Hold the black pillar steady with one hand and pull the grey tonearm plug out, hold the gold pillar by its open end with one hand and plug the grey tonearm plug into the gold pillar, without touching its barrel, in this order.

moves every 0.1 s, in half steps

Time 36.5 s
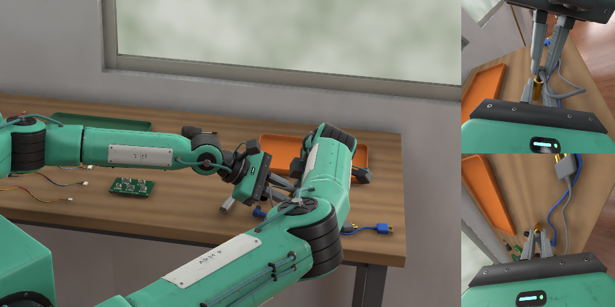C529 R538717596481580556493556418013e527661474 L540723600589546501474552419019e399688587

R498502499
hold
hold
R498506503 L497498498
R495514506501498498500 L497500498
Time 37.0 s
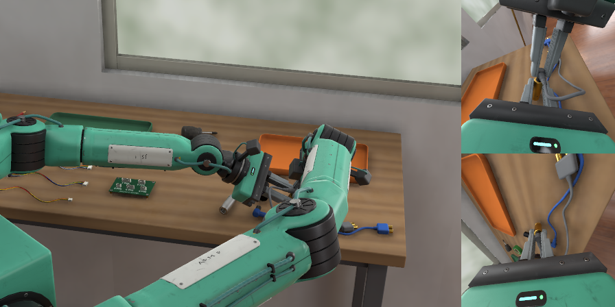C529 R538718596480580556494556418013e527662474 L540723600588547502474552419019e399688587

R494518508502494497500
R494518508502494494500 L500496493
R496520509499506502500 L500496493
R496520509496514509500 L500496493498502499500
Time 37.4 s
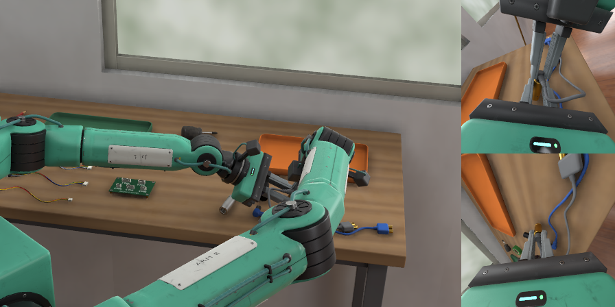C529 R538720598480580557493557418013e526664476 L540724601588547502474553419019e399688586

R494520508498504503500
R494520508500492493500
R495514504502494494500
R496508499500502500500
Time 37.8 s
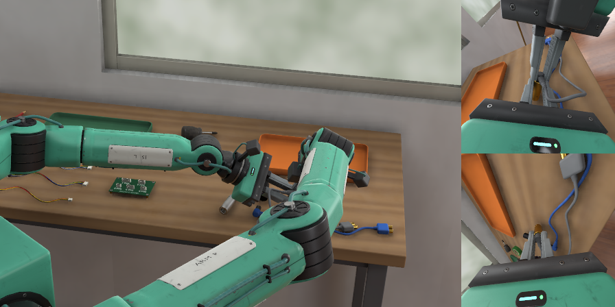C529 R538720598481579558495558419013e525665477 L540724601589547502474553419019e399688586

R497508498
hold
R496508499
hold
R496506499 L499496492
R497502498 L499496494
R498498499500500500500 L500498497500500500500
